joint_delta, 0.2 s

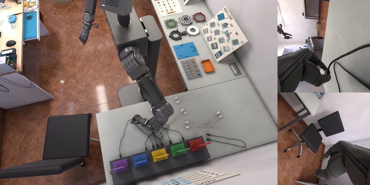R joints 2 101 -55 128 144 7 -114, 336 -340 1039, 39 -18 -90, 42 91 0, 15, tips 13 20 105, 13 59 105, 6 37 62, -8 34 55, -18 33 50. L joints -38 63 -39 76 18 46 -51, 153 386 830, 71 0 -71, -1 100 0, 3, tips 13 -27 104, 13 -48 106, 6 -38 53, -8 -36 47, -19 -35 42. Torso joints 929. Base. Camera 187 657 2103, -11 -36 -93, -95 32 -1

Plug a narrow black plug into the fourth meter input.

Rt500500500i500500500m500500499r500500500l500500499 L429468602524642458472497t501489496i502511495m500500500r500500501l500500500
